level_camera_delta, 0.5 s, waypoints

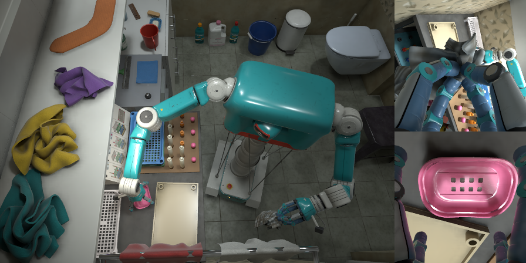R -261 1254 231, 1 100 -1, 44 0 90, 126, tips 0 -73 123, 72 0 123, 0 72 123, -72 0 123. L 328 1001 106, -86 40 -30, -22 -85 -49, 2, tips 0 8 123, 9 0 122, 0 -7 120, -8 0 122. Base. Camera 1316, 1 91 42, 100 -1 0

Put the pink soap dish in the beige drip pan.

R497512508500500500500t500500500i500500500m500500500r500500500 L500500500500500500498t500467471i461500457m500538461r540500456 B500500500
